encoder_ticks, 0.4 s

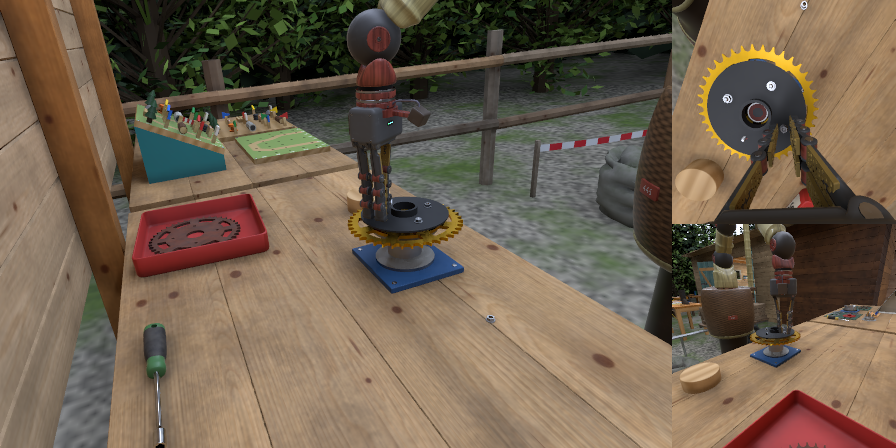R joints -12 42 28 63 0 46 43, 732 144 130, 1 0 -100, 52 86 0, 19. Torso joints 391. Base. Camera 715 882 435, 12 -90 -41, -99 -10 -8
1917,2530,2366,2760,2048,2574,2532,19,391,0,0,2048

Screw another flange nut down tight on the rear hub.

1916,2530,2366,2761,2047,2574,1961,0,391,0,0,2048
